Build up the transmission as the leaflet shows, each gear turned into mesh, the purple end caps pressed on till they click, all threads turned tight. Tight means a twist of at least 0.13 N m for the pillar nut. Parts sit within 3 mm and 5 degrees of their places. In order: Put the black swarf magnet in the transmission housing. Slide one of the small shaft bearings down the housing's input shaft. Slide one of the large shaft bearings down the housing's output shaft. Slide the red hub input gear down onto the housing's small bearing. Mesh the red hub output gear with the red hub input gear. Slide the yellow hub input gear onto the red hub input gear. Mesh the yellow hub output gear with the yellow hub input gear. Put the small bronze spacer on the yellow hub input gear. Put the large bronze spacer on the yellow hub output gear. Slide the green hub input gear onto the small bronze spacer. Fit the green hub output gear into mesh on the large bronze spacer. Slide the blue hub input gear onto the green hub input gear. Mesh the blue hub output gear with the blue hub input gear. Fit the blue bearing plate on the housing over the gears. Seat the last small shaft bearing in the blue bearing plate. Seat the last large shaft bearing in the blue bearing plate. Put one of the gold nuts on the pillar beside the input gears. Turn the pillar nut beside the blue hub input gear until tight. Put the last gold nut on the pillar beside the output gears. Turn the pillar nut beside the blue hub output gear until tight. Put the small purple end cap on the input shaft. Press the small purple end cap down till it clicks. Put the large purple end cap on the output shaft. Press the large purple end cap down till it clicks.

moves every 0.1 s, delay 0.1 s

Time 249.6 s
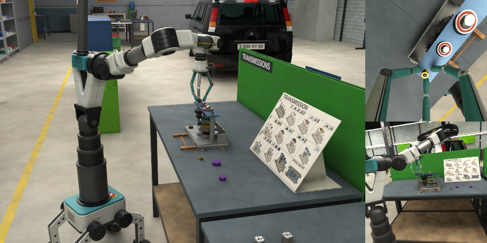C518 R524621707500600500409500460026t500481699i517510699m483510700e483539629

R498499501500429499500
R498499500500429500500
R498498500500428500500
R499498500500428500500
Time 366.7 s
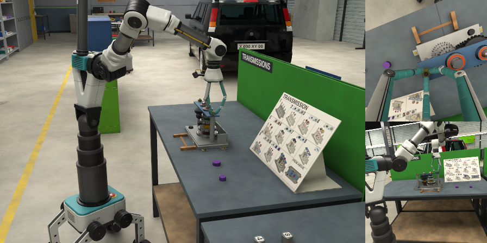C518 R536621652500600500568500574012t500488699i510507699m489507699e456510629

Rt500499500i501501500m499501500
Rt500499500i501502500m499501500
Rt500498500i502502500m498501500
Rt500497500m498501500
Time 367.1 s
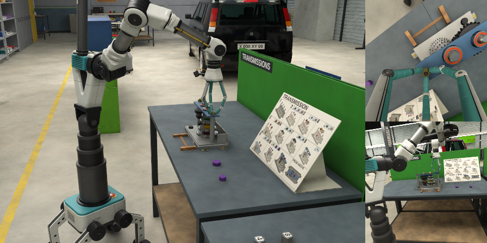C518 R536621652500600500578500563018t500484699i513508700m486508699e456509631

Ri503502500m498501500
Rt500498500i503501500m498501500
hold
Rt500499500
hold
R498499501500488500500
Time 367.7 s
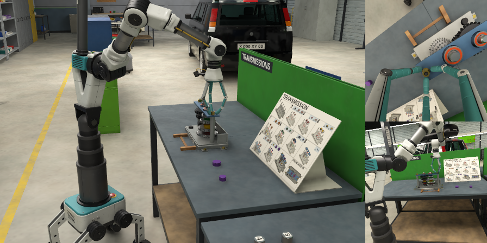C518 R536621652500600500578500563025t500481699i517509700m484509699e456510631

R498499501500467500500
R498499500500446500500
R499499500500434500500
R499499500500430500500
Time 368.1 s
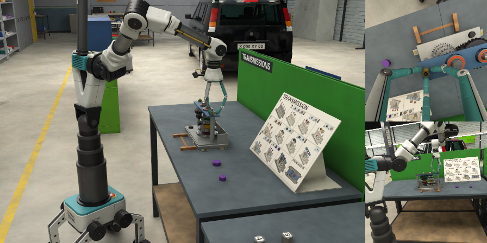C518 R536621652500600500549500587025t500481699i517509700m484509699e456513627

R499498500500429500500
R499498500500429500500
R498498500500429500500
R498499500500429500500
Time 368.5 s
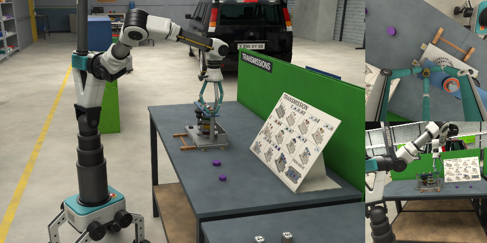C518 R536621652500600500472500596025t500481699i517509700m484509699e456521619

R498499501500429500500e505531482
R499499501500429500500
R499498500500429499500
R499498500500429499500
